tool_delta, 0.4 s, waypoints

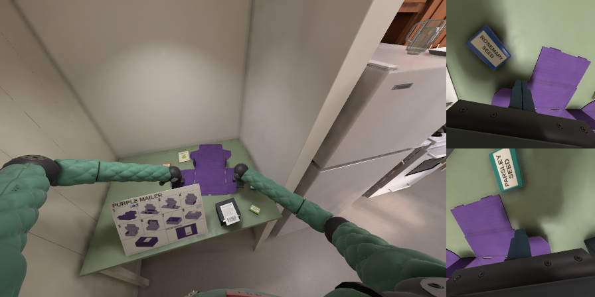R 108 878 603, 1 98 21, 1 21 -98, 0. L -293 879 582, -3 98 21, -8 -21 97, 0. Base. Head -5 41. Camera 914, 0 67 75, 100 0 0

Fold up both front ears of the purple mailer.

R496500498500499499500 L495500497501498500505 B500500500
